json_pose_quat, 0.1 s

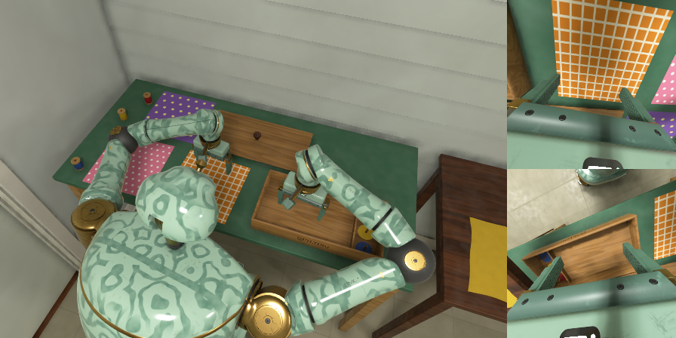R 433 -197 215, 0 0 -100, 0 100 0, 110. L 519 147 115, 0 0 -100, 0 100 0, 110. Base. Camera -59 -264 1035, 54 24 -80, 44 -90 3
{"right": {"position": [0.433, -0.197, 0.215], "rotation": [0.000, 0.000, -1.000, 0.000], "gripper": 0.110}, "left": {"position": [0.519, 0.147, 0.115], "rotation": [0.000, 0.000, -1.000, 0.000], "gripper": 0.110}, "base": [0.000, 0.000, 0.000]}

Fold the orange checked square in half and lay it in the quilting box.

{"right": {"position": [0.434, -0.193, 0.213], "rotation": [0.001, -0.013, -1.000, -0.005]}, "left": {"position": [0.518, 0.148, 0.114], "rotation": [0.001, -0.013, -1.000, 0.000]}}
